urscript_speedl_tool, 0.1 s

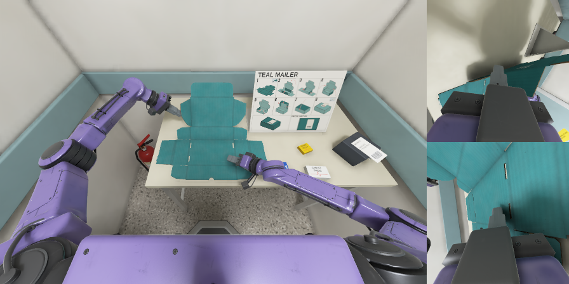R 80 593 321, -65 53 54, 65 76 4, 0. L -174 504 531, 70 71 8, 71 -70 -1, 0. Base. Head 0 55. Camera 611, 0 82 57, 100 0 0

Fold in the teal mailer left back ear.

speedl(in_tool([0.000, 0.000, 0.000, 0.00, 0.00, 0.00]), a=5) # right
rq_move(255) # right
speedl(in_tool([-0.113, -0.122, 0.019, 0.23, -0.11, 0.01]), a=5) # left
rq_move(255) # left
set_base([0.000, 0.000, 0.00])
set_head([0.00, 0.00])
